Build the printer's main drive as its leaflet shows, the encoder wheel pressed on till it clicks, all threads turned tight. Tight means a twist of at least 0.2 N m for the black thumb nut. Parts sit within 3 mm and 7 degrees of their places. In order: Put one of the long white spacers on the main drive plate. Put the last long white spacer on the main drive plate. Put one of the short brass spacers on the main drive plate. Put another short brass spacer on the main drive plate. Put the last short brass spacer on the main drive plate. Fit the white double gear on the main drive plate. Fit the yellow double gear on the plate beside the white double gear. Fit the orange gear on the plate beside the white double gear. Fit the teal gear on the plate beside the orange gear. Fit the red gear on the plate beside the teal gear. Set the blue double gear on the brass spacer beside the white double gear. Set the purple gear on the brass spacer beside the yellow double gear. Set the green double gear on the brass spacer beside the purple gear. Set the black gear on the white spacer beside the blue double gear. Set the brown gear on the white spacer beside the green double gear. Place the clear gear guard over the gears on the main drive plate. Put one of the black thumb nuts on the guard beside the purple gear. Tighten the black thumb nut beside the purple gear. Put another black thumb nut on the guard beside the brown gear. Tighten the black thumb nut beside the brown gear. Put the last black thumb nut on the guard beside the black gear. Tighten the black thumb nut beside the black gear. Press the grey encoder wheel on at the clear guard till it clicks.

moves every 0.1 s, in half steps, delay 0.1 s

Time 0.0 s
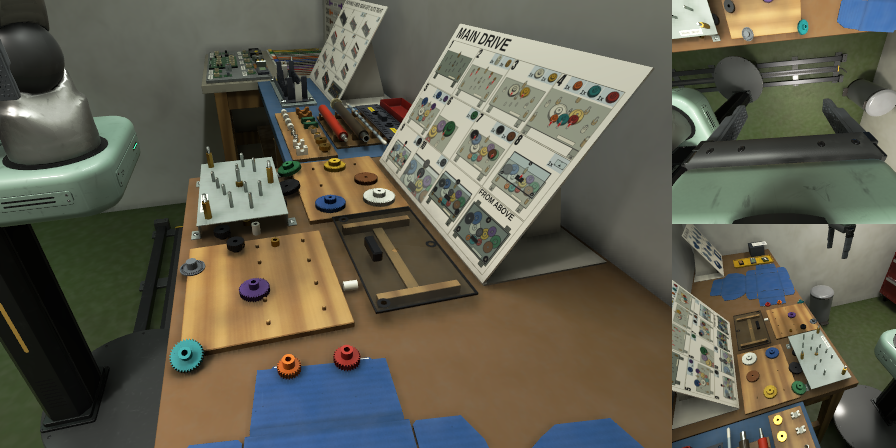C533 R428529331500600500524500403110e391440408

hold
B500505500
B500517500
B500532500
B500545500
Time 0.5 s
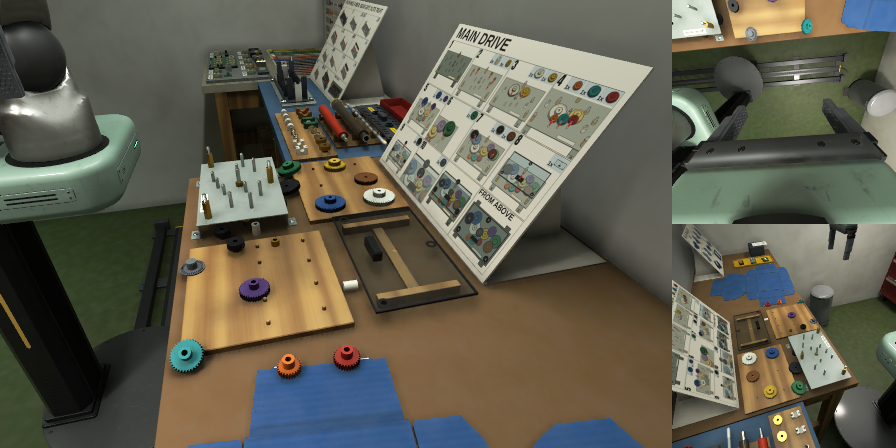C533 R426529336500600500524500403110e390440411

B500553499
B500554499
B500550500
B500540500
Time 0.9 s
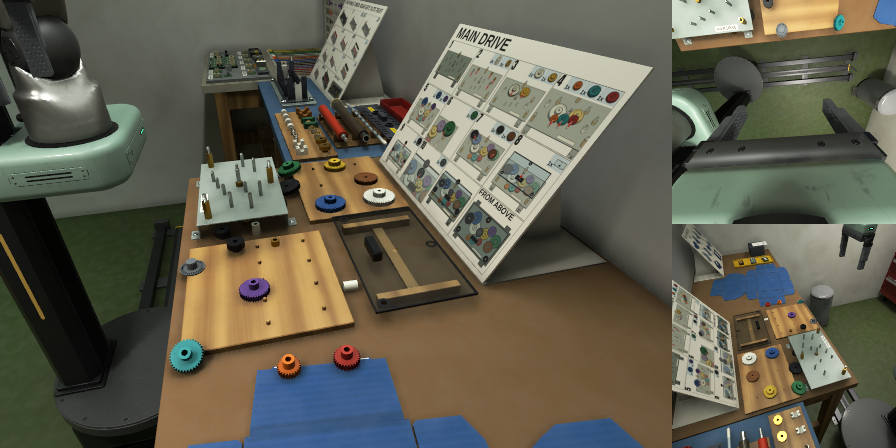C533 R421529358500600500524500403110e385440432

B500527500
B500511500
hold
hold
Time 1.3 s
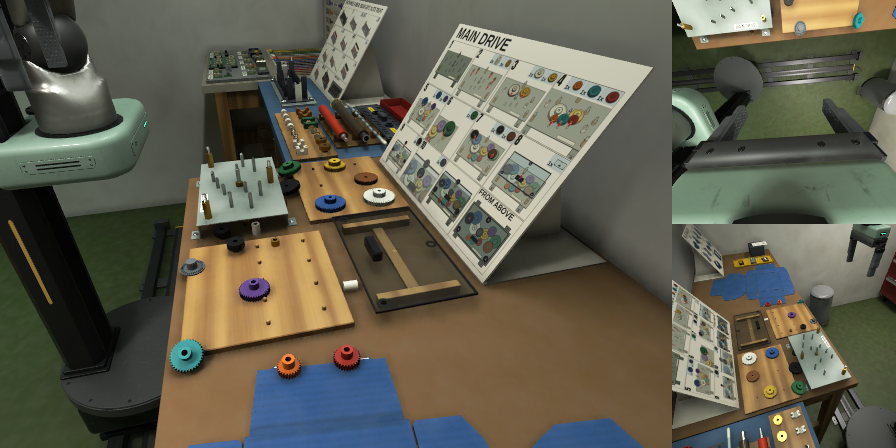C533 R418529368500600500524500403110e382439445

hold
hold
hold
R504484500501504502500
R513474500500510504500
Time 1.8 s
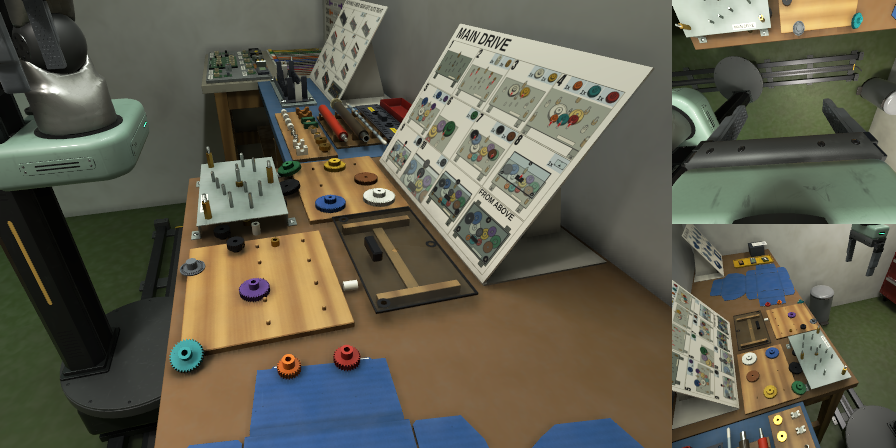C533 R418529367500600500524500403110e382440444

R535502499498528510500
R556542498498546519460
R569566496499552522460
R569574496501554522460
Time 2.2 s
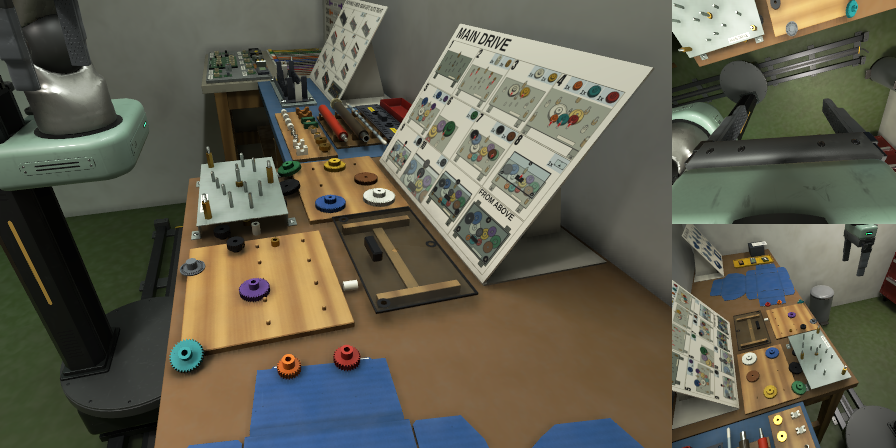C533 R426530367492600500503500400110e390442442

R567576497505556520500
R567576497507554519500
R567576497508554518500
R565576498510556517460
